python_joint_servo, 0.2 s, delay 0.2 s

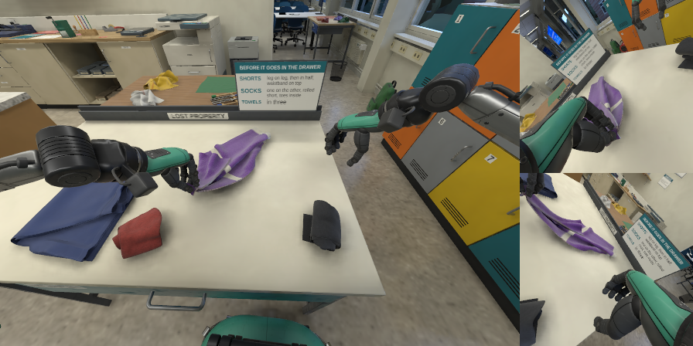R joints 77 59 -57 111 78 -69 6, 533 -162 930, 0 -1 -100, 75 67 -1, 44, tips 15 17 124, 21 76 126, 4 76 126, -13 77 122, -27 79 109. L joints 67 91 -59 142 64 -50 37, 426 212 903, 9 -5 -99, -91 40 -11, 1, tips 19 -38 125, 22 -55 127, 5 -52 126, -12 -47 122, -28 -49 109. Torso joints 187. Base. Head 6 36. Camera 172 9 1232, 68 8 -73, 10 -100 -2
right.servo_j([1.350, 1.024, -1.003, 1.938, 1.370, -1.200, 0.109])
right.gripper.move(0.044)
right.move_thumb(0.015, 0.017, 0.124)
right.move_index(0.021, 0.076, 0.126)
right.move_middle(0.004, 0.076, 0.126)
right.move_ring(-0.013, 0.077, 0.122)
right.move_little(-0.027, 0.079, 0.109)
left.servo_j([1.177, 1.597, -1.038, 2.484, 1.116, -0.874, 0.648])
left.gripper.move(0.001)
left.move_thumb(0.019, -0.038, 0.125)
left.move_index(0.022, -0.055, 0.127)
left.move_middle(0.005, -0.052, 0.126)
left.move_ring(-0.012, -0.047, 0.122)
left.move_little(-0.028, -0.049, 0.109)
torso.move(0.187)
base.move(0.000, 0.000, 0.000)
head.move(0.099, 0.620)

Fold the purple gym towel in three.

left.servo_j([1.218, 1.577, -0.987, 2.455, 1.222, -0.932, 0.583])
left.gripper.move(0.000)
left.move_thumb(0.020, -0.078, 0.103)
left.move_index(0.018, -0.029, 0.115)
left.move_middle(0.005, -0.040, 0.119)
head.move(0.097, 0.621)
